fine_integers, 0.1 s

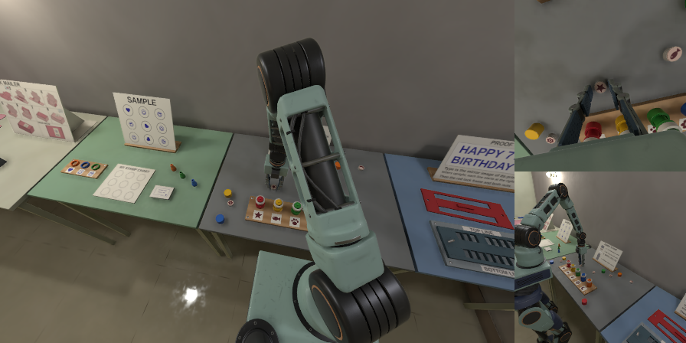R 453 159 31, 0 0 -100, 1 -100 0, 38. Base. Camera -9 149 772, 57 11 -81, 19 -98 0
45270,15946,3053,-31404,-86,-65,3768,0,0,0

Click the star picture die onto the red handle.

45294,15940,2868,-31398,-68,-77,272,-7,-1,0
